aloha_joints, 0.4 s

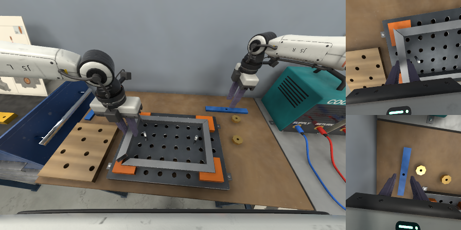R joints 103 38 -114 70 -74 79 -56, 571 -291 919, 0 0 -100, -100 9 0, 50. L joints 115 41 -116 119 -78 74 68, 383 163 932, -1 0 -100, -7 -100 0, 25. Torso joints 353. Base. Head 0 50. Camera 147 0 1317, 64 0 -77, 0 -100 0
[2.001, 0.715, -2.021, 2.078, -1.353, 1.288, 1.184, 0.19, 1.806, 0.657, -1.991, 1.223, -1.300, 1.378, -0.979, 0.39, 0.353, 0.000, 0.000, 0.000, 0.001, 0.872]

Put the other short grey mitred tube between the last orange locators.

[1.983, 0.712, -2.033, 2.090, -1.389, 1.266, 1.197, 0.00, 1.806, 0.658, -1.991, 1.224, -1.300, 1.378, -0.979, 0.39, 0.353, 0.000, 0.000, 0.000, 0.001, 0.872]
